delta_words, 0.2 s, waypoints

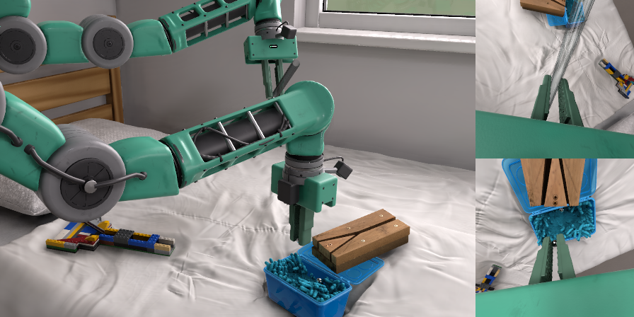R 112 446 799, 0 100 1, 63 1 -78, 10. L 85 260 1114, 9 91 -41, -97 0 -22, 15. Base. Camera 595, 0 34 94, 100 0 0

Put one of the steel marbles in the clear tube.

R right 2 up 58 away 17 tipaway 3 cw 3 tipleft 2 close 10 L right 0 tipaway 0 close 15
